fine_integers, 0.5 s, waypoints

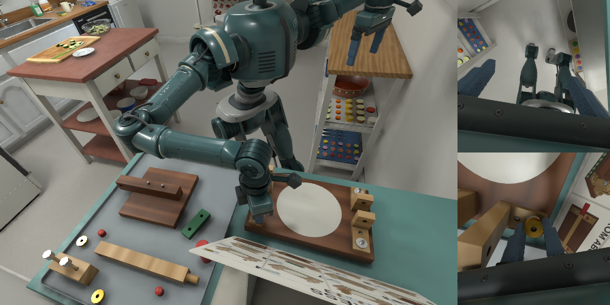R 425 -363 77, 0 2 -100, 91 -42 -1, 26. L 313 163 287, 0 0 -100, 0 -100 0, 110. Base. Camera 663 -563 613, -61 36 -70, 59 80 -10
42465,-36349,7665,-26358,-16798,-218,2622,31257,16269,28665,31410,17,0,11000,0,0,0

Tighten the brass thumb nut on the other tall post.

42473,-36259,7668,-28232,-13169,-239,4122,31266,16299,28649,31407,18,-3,11000,-15,-8,0
